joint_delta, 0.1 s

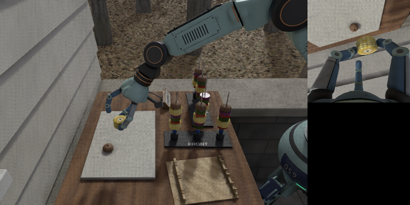R joints 30 29 84 27 30 -72, 597 -310 171, 52 -13 -84, 79 43 43, 51, tips 0 -10 147, 45 27 147, -33 19 147. Torso joints 211. Base. Camera 724 314 656, -31 -76 -57, -92 38 -1

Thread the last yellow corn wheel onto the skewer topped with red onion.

R544429579538513430496t500501500i496498500m500500500 B500500500
